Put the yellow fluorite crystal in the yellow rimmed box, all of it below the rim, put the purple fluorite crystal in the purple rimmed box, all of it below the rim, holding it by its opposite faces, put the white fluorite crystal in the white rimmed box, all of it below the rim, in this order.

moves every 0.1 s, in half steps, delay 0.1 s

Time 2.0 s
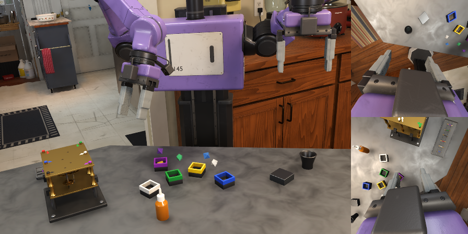C520 R470583464472589464421500561048e442496548 L573557458500600500402500519094e620509527

R564578493463450522500e602496500
R550566496465442518500e582496507
R540558500469438513500e544502498
R532548501472436509500e497510486
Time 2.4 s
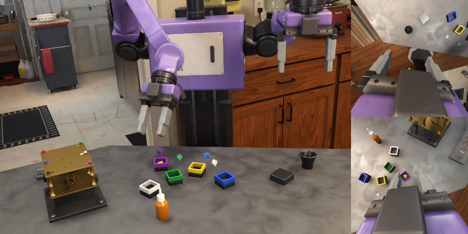C520 R480595463474576440408500540048e459495546 L574557457500600500402500519094e620510527

R526542503474436507497e455518474
R516534501476438503500
R510526504478446501500
hold
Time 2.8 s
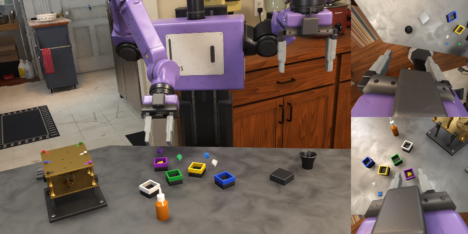C520 R483601463493566425400500509045e456497543 L574558457500600500402500519094e620510527

hold
R504502500496492500500
hold
hold
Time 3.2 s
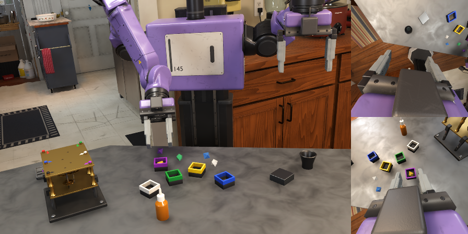C520 R484602463503562421400500497045e447501540 L574557458500600500402500519094e620510527

hold
hold
hold
hold
R498516494
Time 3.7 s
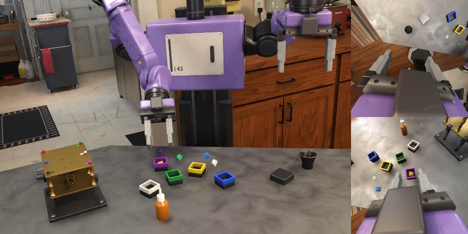C520 R484602463503562421400500496045e447501540 L574557458500600500402500519094e620510527

R497534488
R497546482e484540461
R499546482e474548459
R499536486
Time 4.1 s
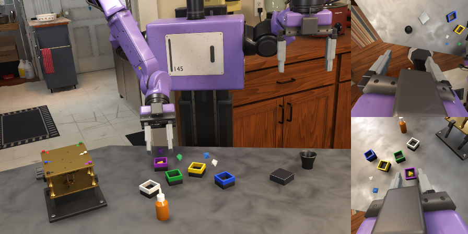C520 R484607461503562421400500496045e446504537 L574557458500600500402500519094e620510527

R500526492
hold
hold
hold
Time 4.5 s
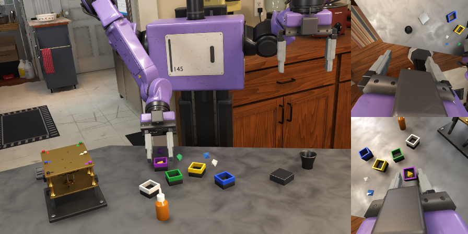C520 R484611460503562421400500496045e443509533 L574557458500600500402500519094e620510527

R500502500500498500479
hold
hold
R500500500500500500500
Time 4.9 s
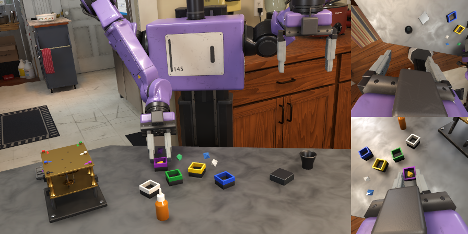C520 R484611460503562421400500496033e443509533 L574557458500600500402500519094e620510527

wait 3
R498480500512504501500
R500460500524510501500
R504450498532524499500
R512452497534536497500e616440553
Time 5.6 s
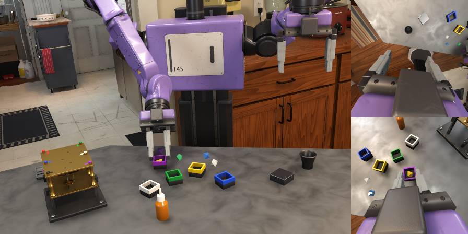C520 R483608459501567425400499499033e445506535 L573558457500600500402500519094e620510527

R522460493536546494500e587470526 L502500502
R530466491538554492500e542500498
R538474488542560488500e507526472
R542480492545562484500
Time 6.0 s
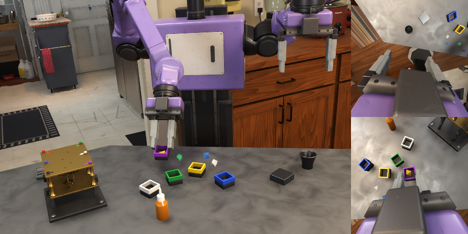C520 R486602458486579440403500522033e459500541 L574558458500600500402500519094e620509527

R546482490545562480500
R550484490543562476500
R553486486541562474500
R553490484537562470500
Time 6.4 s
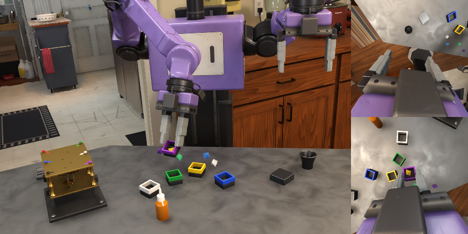C520 R493599456479592466415500553033e459506534 L574557458500600500402500519094e620510527

R551492480535562469500
R549494478531562467500e518572453
R549496478526562463500
R547498478524562461500
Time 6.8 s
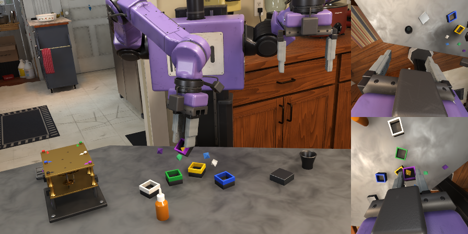C520 R501598453487599490437500578033e464516526 L574557458500600500402500519094e620510527

R543500478520562459500
R539502476518562459500
R535504478514562457500
R531506481510562458500
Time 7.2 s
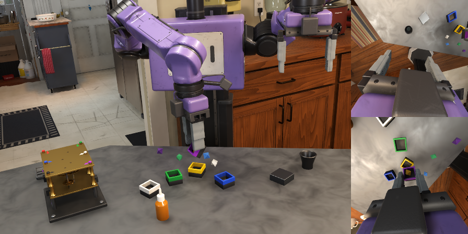C520 R508598450507600502466500594033e464526521 L574558458500600500402500519094e620510527

R525508483506564456500
R517508485504564454500
R510510490500562454500
R504510492496562454500
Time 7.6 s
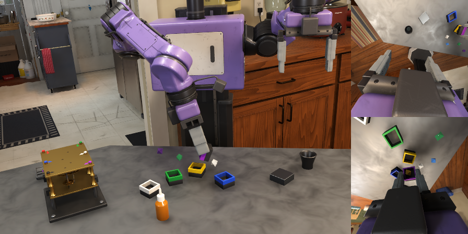C520 R512599447530595500499500600033e460528520 L574558458500600500402500519094e620510527

R498510496492558458500
R494510498490556460500
R494508500491544470500
R494506500493528480500
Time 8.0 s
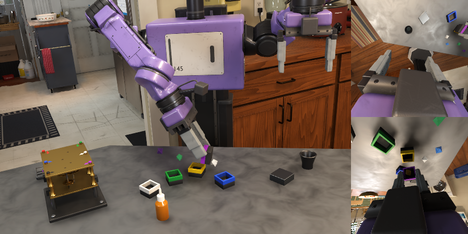C520 R512601446548586485530500595033e449523523 L574558458500600500402500519094e620510527

hold
hold
hold
hold
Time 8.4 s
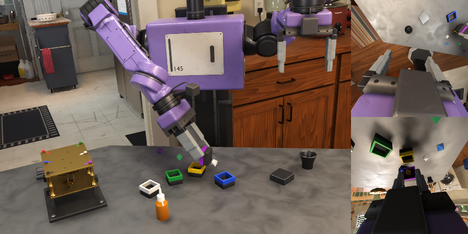C520 R511601446552583478538500592033e444521524 L574558458500600500402500519094e620510527

R500500502500500498500
R498504504495498486500
R496508506489498472500
R492512506484498461500
R490514508482500455500
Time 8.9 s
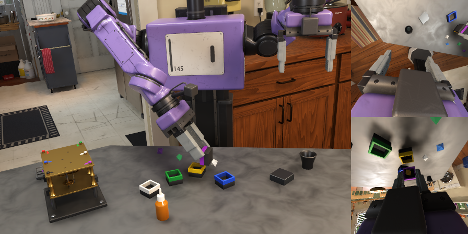C520 R511602447556580477538500593033e441522524 L574558458500600500402500519094e620510527

R488512507480500453500
R488510507480500453500
R488506505480500451500
R488506505480500451500
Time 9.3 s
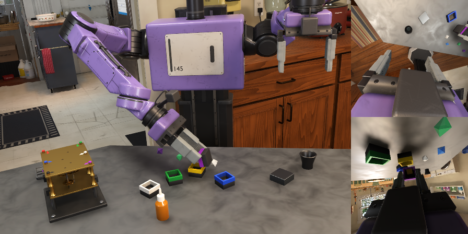C520 R510604448573562471537500593033e425534525 L574557458500600500402500519094e620510527

R488504503480500451500
R488504503480500453500
R490502502482502457500
R490502502484502461500
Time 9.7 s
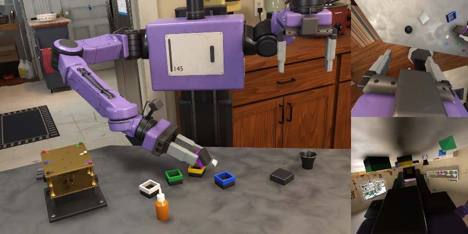C520 R508605448586538466537500593033e413554529 L574557458500600500402500519094e620510527

R492502500489502470500
hold
hold
hold
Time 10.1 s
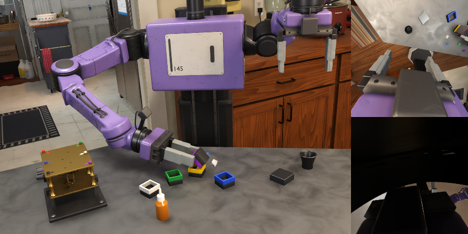C520 R507605448591521463538500593033e409568533 L574557458500600500402500519094e620510527

hold
hold
R506488500507498518500e503450488
R510478500516498537500
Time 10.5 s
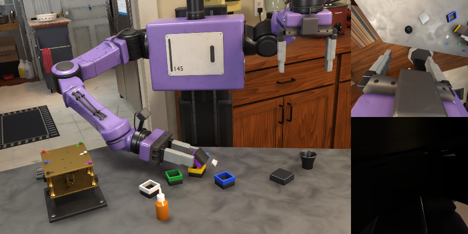C520 R507605448591519463538499592033e409569533 L574558458500600500402500519094e620510527

R512468497520492553500
R508468496521484561500
R498472496519472561500
R492474494515460559500
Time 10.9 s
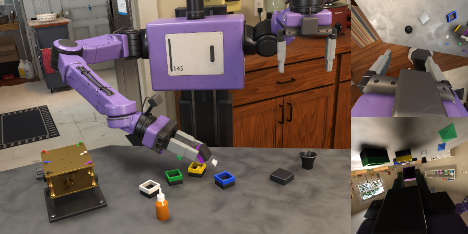C520 R509601448585544471533500594033e414551528 L574558458500600500402500519094e620509527

R486478499510452558500
R486480501508446556500
R486482507504444556500
R484484509500444554500
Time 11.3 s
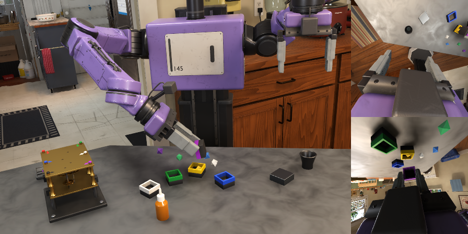C520 R507598448572569493509500600033e428536523 L574558458500600500402500519094e620509527

R480488511496444554500
R479492513492444552500
R475494515488444553500
R473496517486444551500e558484498
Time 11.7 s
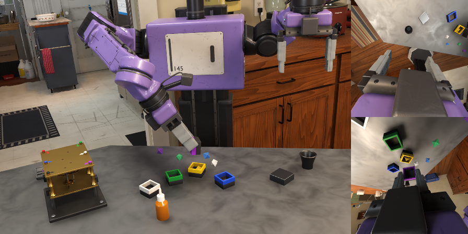C520 R504596449549587510479501598033e442533520 L574558458500600500402500519094e620509527

R471498519482444551500e544478502
R469500521478442549500
R467502521474442547500
R465504522472442545500
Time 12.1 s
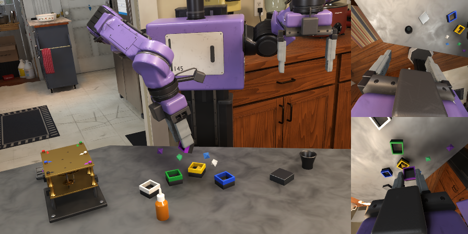C520 R500595452521597511451501587033e450529520 L574558458500600500402500519094e620509527

R465506522468444543500
R465508522466444539500
R465510520461444536500e482440537
R465512520459444534500e476444539
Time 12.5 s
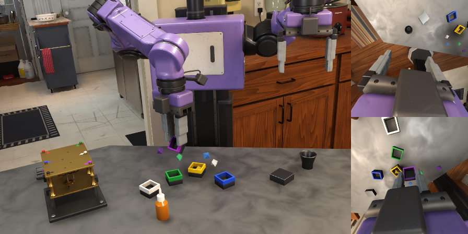C520 R494596455497600496427501569033e450521524 L574558458500600500402500519094e620509527

R465514518457446530500
R467516517455446528500
R469518515453446524500
R473520513453444520500e482452543
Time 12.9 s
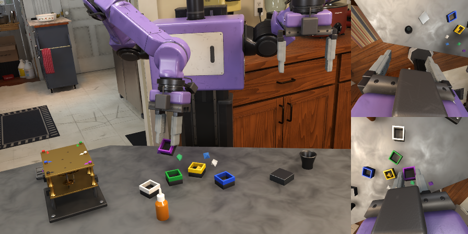C520 R489599458486595471411501545033e447512530 L574558458500600500402500519094e620510527

R476522511451444516500e486458541
R480524509451444514500e489466534
R484526509450444510500e483480523
R488530509450446506500e458506506
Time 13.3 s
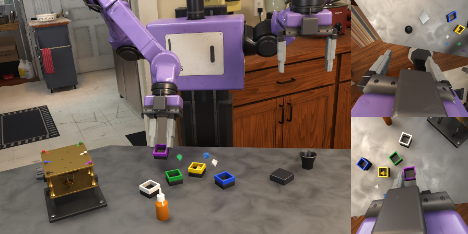C520 R485602459490582444402500517033e444505536 L574558458500600500402500519094e620510527

R494536506454460504500
R500540504456476500500
R504536500468488497500
R506528500
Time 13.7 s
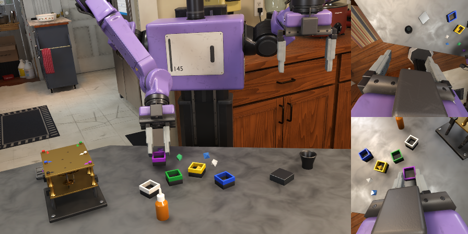C520 R483608460501566425400499498033e438508535 L574557458500600500402500519094e620510527

R506518500490498498500
R502512500496500500513
R500508500
hold
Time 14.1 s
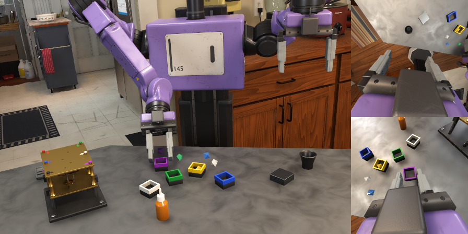C520 R484611460503561421400500496046e435513532 L574558458500600500402500519094e620510527

hold
R500500500
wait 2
R500486500
R500470502500500500496
